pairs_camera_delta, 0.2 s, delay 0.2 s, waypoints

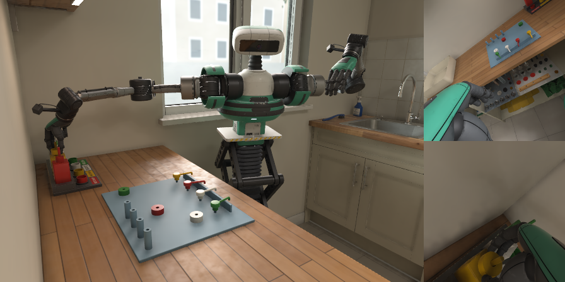R -578 31 1065, -2 97 26, -82 -16 55, 31, tips 14 24 124, 24 71 125, 6 70 125, -10 43 56, -22 41 51. L 491 -197 1131, -1 97 26, 75 -17 64, 96, tips 15 12 123, 21 -106 124, 4 -106 125, -13 -107 122, -28 -104 102. Base. Camera 438, 0 -97 -26

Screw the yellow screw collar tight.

R: position x=-1 y=+0 z=+1 rotation rx=+0.0 ry=-3.8 rz=-1.1 grip=+5 thumb thumb_x=+0 thumb_y=-3 thumb_z=+0 index index_x=+0 index_y=+2 index_z=+0 middle middle_x=+0 middle_y=+2 middle_z=+0 ring ring_x=+0 ring_y=+0 ring_z=+0 little little_x=+0 little_y=+0 little_z=+0 | L: position x=+1 y=+0 z=+0 rotation rx=+0.1 ry=-0.1 rz=-0.1 | base forward=+0 left=+0 turn_left=+0.0
